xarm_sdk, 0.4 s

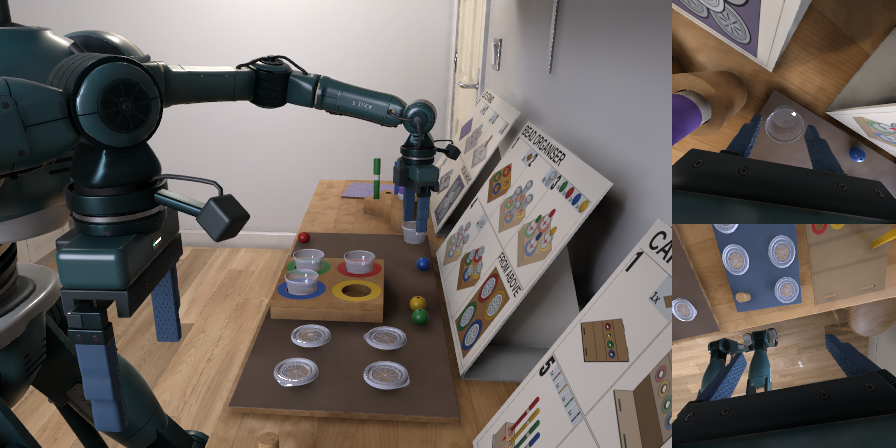R 315 -334 979, 1 1 -100, 0 -100 -1, 110. L 576 407 853, 0 -1 -100, 31 -95 1, 60. Base. Camera 499 -728 1240, -7 94 -33, 100 7 0
right.set_servo_cartesian([314.8, -333.8, 979.4, -179.7, -0.5, 0.0])
right.set_gripper_position(850)
left.set_servo_cartesian([576.2, 406.9, 852.8, 179.6, 0.4, 18.2])
left.set_gripper_position(466)
base.move(0.0, 0.0, 0.0)

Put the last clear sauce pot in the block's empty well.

left.set_servo_cartesian([576.7, 405.7, 842.6, 179.7, 0.3, 18.2])
